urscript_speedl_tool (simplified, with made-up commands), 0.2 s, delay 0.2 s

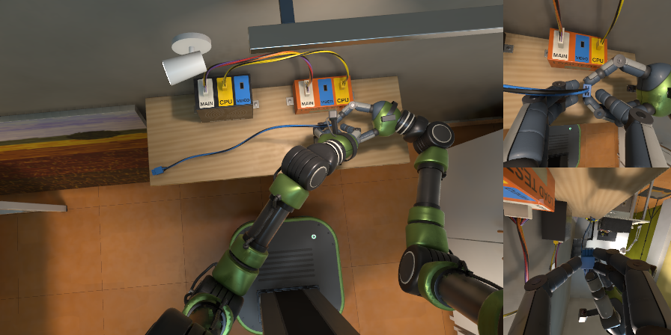R 225 976 237, -98 18 -12, 15 20 -97, 14, tips 0 -15 144, 12 16 146, -12 15 146. L 213 958 226, 15 83 54, 98 -20 3, 24, tips 0 21 145, 12 -20 147, -12 -20 147. Base. Camera 1952, 0 99 13, 100 0 0

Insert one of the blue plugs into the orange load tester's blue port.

right: speedl(in_tool([0.000, 0.000, 0.000, 0.00, 0.00, 0.00]), a=5)
right: rq_move(255)
right: set_thumb([0.000, 0.000, 0.000])
right: set_index([0.000, 0.000, 0.000])
right: set_middle([0.000, 0.000, 0.000])
left: speedl(in_tool([0.000, 0.000, 0.000, 0.00, 0.00, 0.00]), a=5)
left: rq_move(241)
left: set_thumb([0.000, -0.021, 0.000])
left: set_index([0.000, 0.019, 0.000])
left: set_middle([0.000, 0.021, 0.000])
set_base([0.000, 0.000, 0.00])
